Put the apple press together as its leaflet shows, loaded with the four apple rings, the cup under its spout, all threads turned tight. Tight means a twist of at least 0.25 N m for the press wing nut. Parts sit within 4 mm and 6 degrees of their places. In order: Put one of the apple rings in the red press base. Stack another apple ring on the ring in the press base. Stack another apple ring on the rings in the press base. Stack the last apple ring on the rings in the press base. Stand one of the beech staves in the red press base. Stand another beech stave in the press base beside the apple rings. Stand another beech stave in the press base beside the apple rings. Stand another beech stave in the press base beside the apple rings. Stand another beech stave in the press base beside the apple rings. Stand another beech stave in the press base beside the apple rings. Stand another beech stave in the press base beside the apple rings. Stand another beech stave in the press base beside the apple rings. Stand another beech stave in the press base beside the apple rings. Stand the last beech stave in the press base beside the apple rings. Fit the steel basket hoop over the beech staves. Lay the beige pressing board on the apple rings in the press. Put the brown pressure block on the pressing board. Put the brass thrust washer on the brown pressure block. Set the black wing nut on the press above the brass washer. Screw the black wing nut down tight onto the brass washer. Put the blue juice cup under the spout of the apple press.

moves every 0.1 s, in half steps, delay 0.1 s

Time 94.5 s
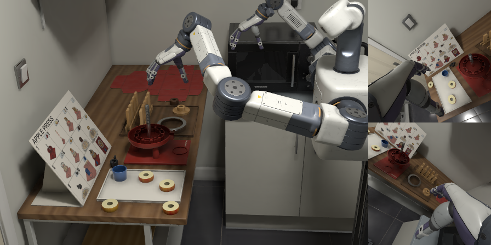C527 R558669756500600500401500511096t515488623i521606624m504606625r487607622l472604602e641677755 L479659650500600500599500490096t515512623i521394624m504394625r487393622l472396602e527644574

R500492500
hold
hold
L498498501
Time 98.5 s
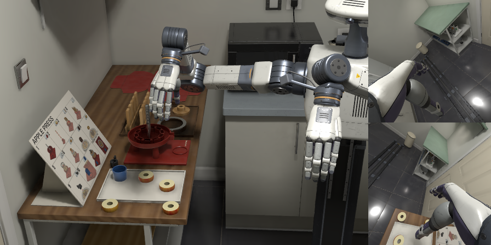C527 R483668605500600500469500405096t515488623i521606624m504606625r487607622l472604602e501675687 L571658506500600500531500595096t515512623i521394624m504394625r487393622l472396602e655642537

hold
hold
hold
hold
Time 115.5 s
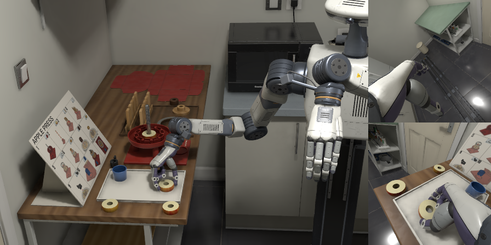C527 R473757632517591461409499460034t515513624i515578626m506544568r490540560l479540554e559732694 L571658506500600500531500595096t515512623i521394624m504394625r487393622l472396602e655642537

R500478500
R500456503m500500497l500501498
R496428511r499501498
R494408522
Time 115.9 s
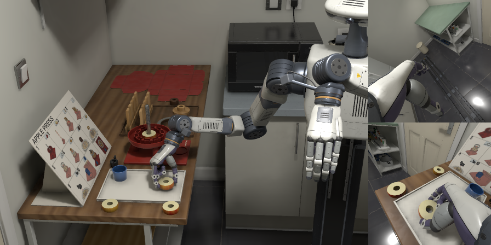C527 R473751632517591461408499460034t515513624i515578626m506544565r490541557l479541552e557730696 L571658506500600500531500595096t515512623i521394624m504394625r487393622l472396602e655642537

R489398539m500501498r499501499l500501499
R485404552
R480414569
R477426581
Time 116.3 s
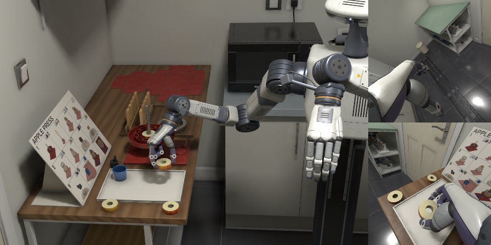C527 R470732640516591461408499460034t515513624i515578626m506545562r490542556l478542551e551723702 L571658506500600500531500595096t515512623i521394624m504394625r487393622l472396602e655642537

R474432591
R472436592
R472440592
R472440592
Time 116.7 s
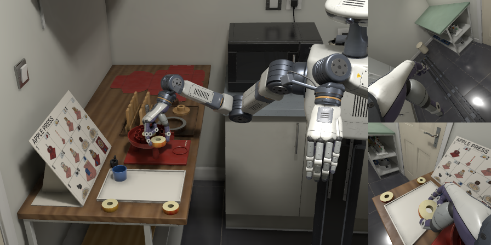C527 R465719657516591461409499460034t515513624i515578626m506545562r490542556l478542551e546716708 L571658506500600500531500595096t515512623i521394624m504394625r487393622l472396602e655642537

R474440594
R474438594
R474438594
R472440592
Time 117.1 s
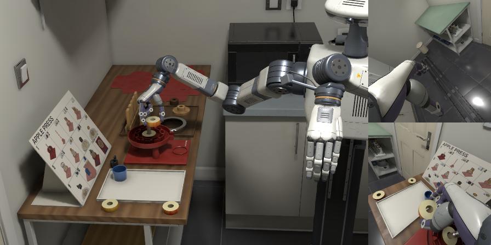C527 R460707676517591461409499460034t515513624i515578626m506545562r490542556l478542551e541707712 L571658506500600500531500595096t515512623i521394624m504394625r487393622l472396602e655642537

R475446585
R477452576
R482470562
R487494545
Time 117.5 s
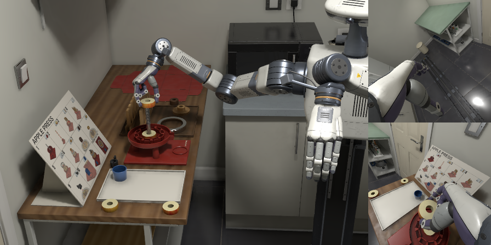C527 R455697692517590461409499460034t515513624i515578626m506545562r490542556l478542551e536697715 L571658506500600500531500595096t515512623i521394624m504394625r487393622l472396602e655642537

R492514526
R496524511
R500520503
hold
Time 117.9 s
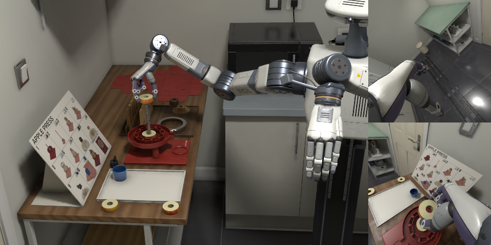C527 R454699697517591461409499460034t515513624i515578626m506545562r490542556l478542551e536698715 L571658506500600500531500595096t515512623i521394624m504394625r487393622l472396602e655642537

hold
hold
R502506499502500503500
R504512499503500508500
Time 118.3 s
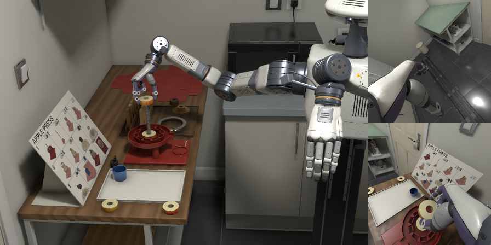C527 R454700697516591462409499460034t515513624i515578626m506545562r490542556l478542551e537698715 L571658506500600500531500595096t515512623i521394624m504394625r487393622l472396602e655642537

R504518499
R503522500
R500532500
R500544500
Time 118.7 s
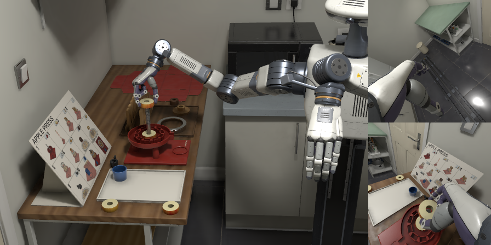C527 R454705697514592463409497460034t515513624i515578626m506545562r490542556l478542551e539701715 L571658506500600500531500595096t515512623i521394624m504394625r487393622l472396602e655642537

R500564500
R500578500
R500586500
R500586500
